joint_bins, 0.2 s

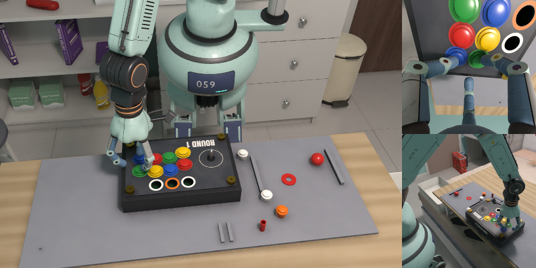R joints 26 32 112 9 26 -17, 407 -207 864, 6 -1 -100, 95 -29 6, 42, tips 0 -27 144, 26 15 146, -26 15 147. Torso joints 283. Base. Camera 1059 -87 1583, -71 4 -70, 5 100 1

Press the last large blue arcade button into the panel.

128 127 128 127 130 129 79 128 129 128 127 127 128 129 127 128 128 128 128 128
